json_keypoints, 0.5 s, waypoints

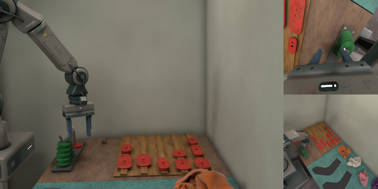R 396 42 114, -1 1 -100, -88 -48 0, 62. Base. Camera 647 -1321 478, -1 99 -16, 100 0 -3
{"arm": {"points": [396.8, 40.9, 233.8, 431.7, 61.6, 113.7, 359.8, 22.3, 114.0]}, "base": [0.0, 0.0, 0.000]}

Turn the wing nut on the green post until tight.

{"arm": {"points": [391.8, 29.5, 236.2, 427.3, 50.5, 116.3, 356.1, 9.8, 116.1]}}
